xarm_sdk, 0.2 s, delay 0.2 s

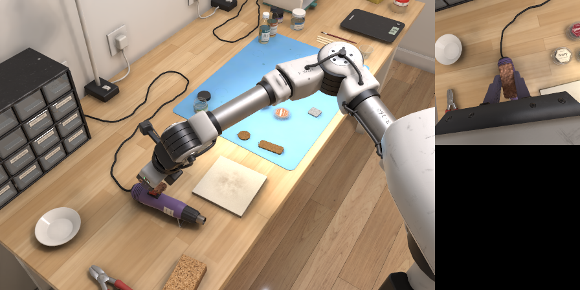R 567 499 108, 34 34 -88, 71 -70 0, 28. Camera -66 450 886, 67 -12 -73, -17 -99 0
arm.set_servo_cartesian([566.8, 498.8, 108.1, 179.8, -28.6, 45.4])
arm.set_gripper_position(216)

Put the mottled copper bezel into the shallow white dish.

arm.set_servo_cartesian([551.7, 604.3, 108.3, 179.8, -29.0, 45.4])
arm.set_gripper_position(0)
